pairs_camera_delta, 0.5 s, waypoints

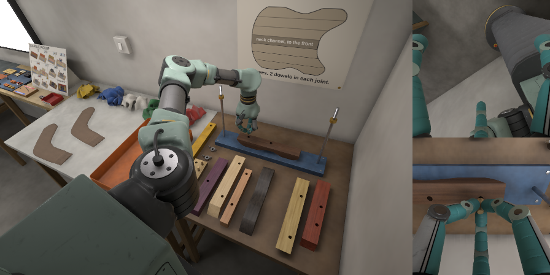R 175 -34 966, 11 71 70, -53 -55 64, 4, tips 0 -11 146, 8 4 146, -9 5 146. L -541 170 277, 11 71 70, 59 -61 52, 142, tips 0 82 147, 71 -41 147, -71 -41 147. Base. Camera 787, -11 -71 -70

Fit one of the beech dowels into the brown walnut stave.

R: position x=+9 y=-1 z=+17 rotation rx=+0.2 ry=-0.2 rz=+0.1 grip=-4 thumb thumb_x=+0 thumb_y=+12 thumb_z=-6 index index_x=-14 index_y=-9 index_z=-9 middle middle_x=+14 middle_y=-10 middle_z=-9 | L: position x=+0 y=+1 z=+0 rotation rx=+0.1 ry=+0.0 rz=+0.0 | base forward=+0 left=+0 turn_left=+0.0
